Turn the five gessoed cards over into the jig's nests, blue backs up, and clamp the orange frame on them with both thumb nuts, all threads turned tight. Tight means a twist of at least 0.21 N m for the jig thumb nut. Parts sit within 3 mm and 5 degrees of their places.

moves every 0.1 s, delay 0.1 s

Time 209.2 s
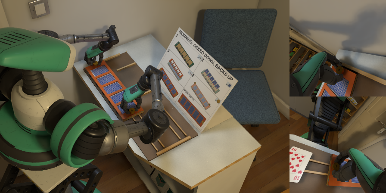C548 R491820516500600500403500475023t515527625i523566625m506565626r490540566l479539560e512757445 L441819595500600500599500487023t515473625i524435627m506435626r490460566l478461559e401745544

R500500499500502500500t500503499i500499500m500498499 L500500500500502500500t500497499i499504499m500501500
R500500499500511500500t500508498i499497499m500497498r500500499l500500499 L500500500500512500500t501492498i499508498m500502498
R500500499500524500500t501512498i499495499m500496498r500500497l501500497 L501500500500524500500t501487497i499509498m500504497r500500497l501500497e477493508
R500500499501539500500t501509498i500497499m500497498 L500500500500539500500t501486497i499509498m500505498
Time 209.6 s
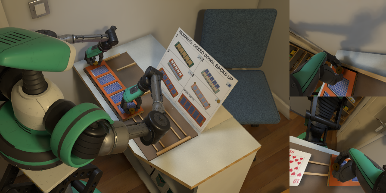C548 R491820516500600499401500484021t514527624i523565625m506563626r490540566l479539559e512757444 L441819595500600500597500477021t515472625i524436626m506436625r490460566l478461559e399745544

R500500499501549500500t502510498i500497499m500496498r500500497l501500497e518510453 L500499500500549500500i498509498r500500497
R500500499501554500500t502511497i499496499m500495498r500500497 L499500499500554500500t501486496m499506498r500500497l501499498
R500500499501555501500t503512497i499495499m500494498r500500497l500500498 L499500499500555499500i498510497l501499498
R499500499501555501500t503513497m500493498r500500497l500500498 L499500499500554499500t501486496r500500497l500500498e452486503
